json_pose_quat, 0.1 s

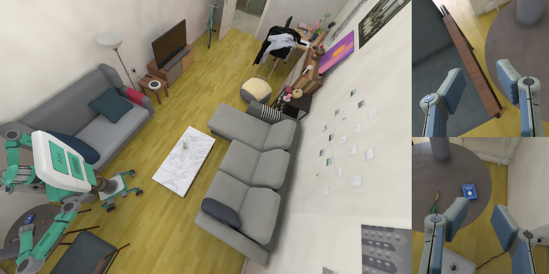R 534 -184 1021, 71 38 -60, 47 -88 0, 28. L 528 307 922, 67 24 -70, 28 -96 -7, 36. Base. Camera -856 831 2538, -30 -35 -89, -85 53 8
{"right": {"position": [0.534, -0.184, 1.021], "rotation": [0.111, -0.867, -0.218, -0.434], "gripper": 0.028}, "left": {"position": [0.528, 0.307, 0.922], "rotation": [0.085, -0.914, -0.115, -0.380], "gripper": 0.036}, "base": [0.000, 0.000, 0.000]}

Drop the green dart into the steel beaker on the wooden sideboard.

{"right": {"position": [0.534, -0.185, 1.021], "rotation": [0.111, -0.867, -0.218, -0.435]}, "left": {"position": [0.537, 0.262, 0.876], "rotation": [0.080, -0.925, -0.104, -0.357]}}
